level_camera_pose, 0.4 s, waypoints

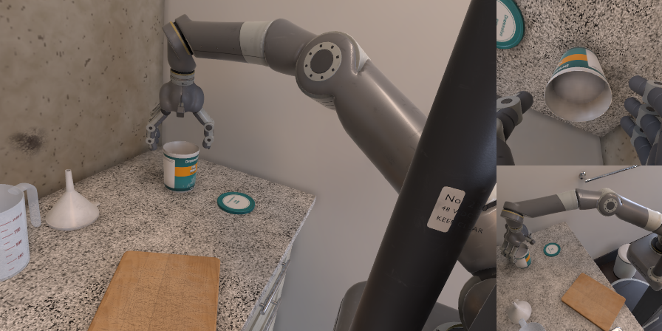R -147 337 860, -2 98 22, -100 0 -10, 120, tips 0 -73 176, 30 71 178, 0 71 178, -30 71 178. Camera 494, 5 41 91, 99 -13 0
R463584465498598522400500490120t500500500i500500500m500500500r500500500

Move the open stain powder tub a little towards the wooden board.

R463600468498598522400500490095t500509500i500481500m500481500r500481500
